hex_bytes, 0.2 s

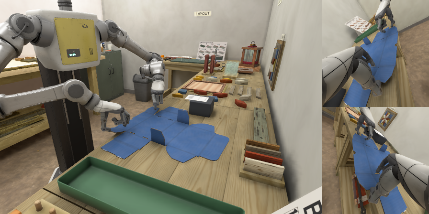R -180 378 700, 15 99 5, 92 -15 36, 33, tips 14 15 123, 17 81 124, 7 47 80, -11 43 72. L -28 380 930, 0 99 -15, -2 15 99, 34, tips 14 -14 124, 16 -82 124, 7 -47 80, -11 -43 71. Base. Camera 407, 0 37 93, 100 0 0

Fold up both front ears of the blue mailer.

85F8AE72971980481BD167FD8177FF8008008008008008008008008008657457238EF7F87EEC8980A7E67F8800800800800800800800800800800800800
